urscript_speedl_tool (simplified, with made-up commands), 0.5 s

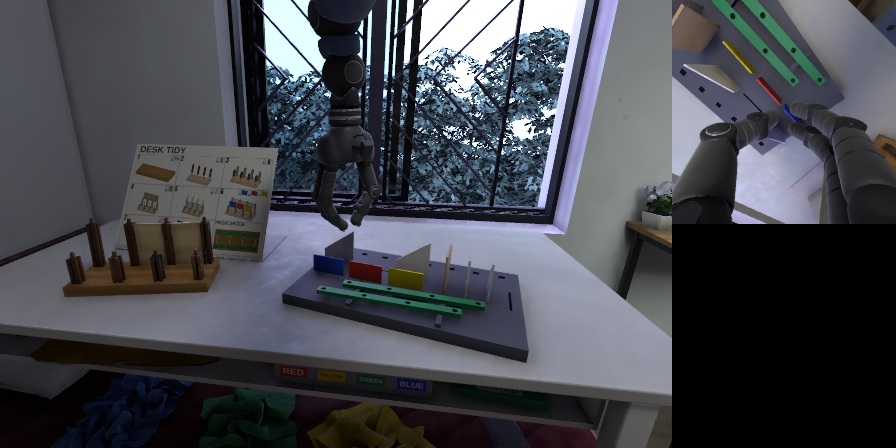R 25 206 673, 4 100 1, -92 5 -38, 13, tips 0 -19 177, 15 17 178, -15 18 178. Base. Camera 367, 0 31 95, 100 -1 0

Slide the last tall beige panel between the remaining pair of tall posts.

speedl(in_tool([0.088, -0.147, 0.017, -0.07, 0.02, 0.69]), a=5)
rq_move(233)
set_thumb([0.000, 0.000, 0.000])
set_index([0.000, 0.000, 0.000])
set_middle([0.000, 0.000, 0.000])
set_base([0.000, 0.000, 0.000])
